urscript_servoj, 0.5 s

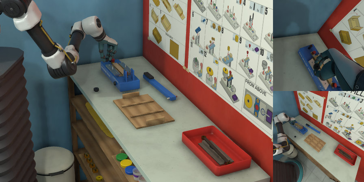R joints 18 20 91 -1 -77 33, 519 -410 107, 0 0 -100, 83 -56 0, 16, tips 14 28 124, 24 60 126, 6 59 125, -10 43 56, -22 42 51. Torso joints 431. Base. Camera -1464 -777 859, 90 10 -42, 11 -99 0
servoj([0.3097, 0.3458, 1.5811, -0.0125, -1.3432, 0.5789])
rq_move(212)
set_thumb([0.014, 0.028, 0.124])
set_index([0.024, 0.060, 0.126])
set_middle([0.006, 0.059, 0.125])
set_ring([-0.010, 0.043, 0.056])
set_little([-0.022, 0.042, 0.051])
set_torso([0.431])
set_base([0.000, 0.000, 0.0000])

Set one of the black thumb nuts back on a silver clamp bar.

servoj([0.3873, 0.4812, 1.3501, 0.0613, -1.2255, 0.6523])
rq_move(251)
set_thumb([0.016, 0.042, 0.120])
set_index([0.022, 0.052, 0.123])
set_middle([0.006, 0.054, 0.123])
set_little([-0.021, 0.041, 0.051])
set_base([0.000, 0.000, -0.0001])
